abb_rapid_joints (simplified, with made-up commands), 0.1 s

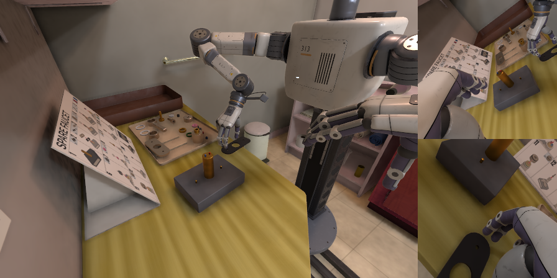R joints 98 47 -126 141 29 -65 96, 396 -123 887, 0 0 -100, 95 31 0, 68, tips 15 5 125, 24 89 126, 6 88 125, -10 40 66, -21 39 60. L joints 57 74 -36 99 128 -78 -51, 480 309 1117, 8 -30 -95, -24 92 -31, 96, tips 15 12 123, 21 -106 124, 4 -106 125, -13 -107 122, -28 -104 102. Torso joints 690. Base. Camera 781 407 1314, -40 -74 -54, -86 51 -6
T_ROB_R: MoveAbsJ [98.3,46.5,-126.0,140.5,29.0,-65.1,95.5], v10, fine, tool0;
T_ROB_R: g_MoveTo 68.3;
T_ROB_R: Set_thumb [15.0,5.3,124.5];
T_ROB_R: Set_index [23.8,89.4,125.8];
T_ROB_R: Set_middle [6.0,87.7,125.3];
T_ROB_R: Set_ring [-9.9,40.1,66.3];
T_ROB_R: Set_little [-21.5,39.1,59.8];
T_ROB_L: MoveAbsJ [56.9,73.7,-35.8,98.7,127.8,-78.2,-50.9], v10, fine, tool0;
T_ROB_L: g_MoveTo 96.0;
T_ROB_L: Set_thumb [15.1,12.0,123.1];
T_ROB_L: Set_index [21.1,-105.7,124.2];
T_ROB_L: Set_middle [4.0,-106.2,125.3];
T_ROB_L: Set_ring [-12.5,-106.9,121.6];
T_ROB_L: Set_little [-28.1,-104.4,102.2];
Set_torso [690.2];
Set_base [0.0,0.0,0.0];

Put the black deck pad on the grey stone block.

T_ROB_R: MoveAbsJ [98.3,51.4,-126.0,141.0,29.3,-56.5,82.5], v200, fine, tool0;
T_ROB_R: g_MoveTo 64.3;
T_ROB_R: Set_thumb [15.0,6.3,124.5];
T_ROB_R: Set_index [23.8,87.4,125.8];
T_ROB_R: Set_middle [7.0,87.7,125.3];
T_ROB_R: Set_ring [-9.9,40.1,65.3];
T_ROB_R: Set_little [-20.5,39.1,59.8];
T_ROB_L: MoveAbsJ [56.9,73.7,-35.8,98.8,127.8,-78.2,-50.9], v10, fine, tool0;
